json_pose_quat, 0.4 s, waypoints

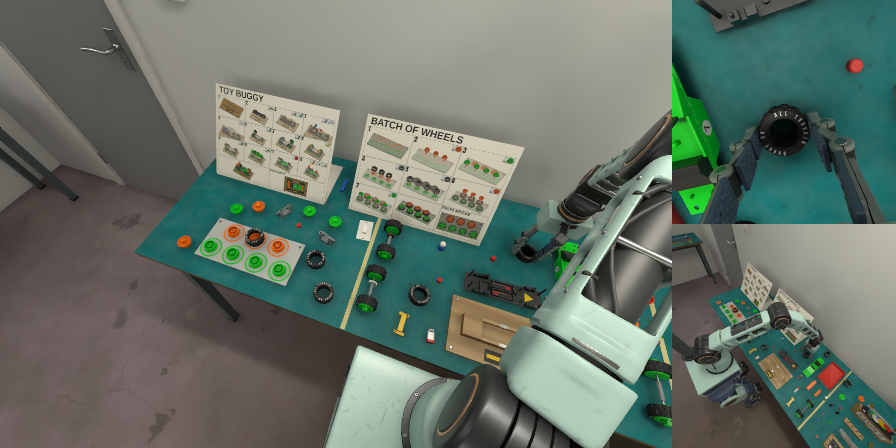R 577 -221 29, 0 0 -100, -1 100 0, 54. Base. Camera -13 160 767, 53 20 -82, 35 -94 0
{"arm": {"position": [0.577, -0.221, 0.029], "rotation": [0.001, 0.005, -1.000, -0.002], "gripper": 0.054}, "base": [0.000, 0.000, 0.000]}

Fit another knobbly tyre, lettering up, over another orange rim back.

{"arm": {"position": [0.574, -0.215, 0.066], "gripper": 0.046}}
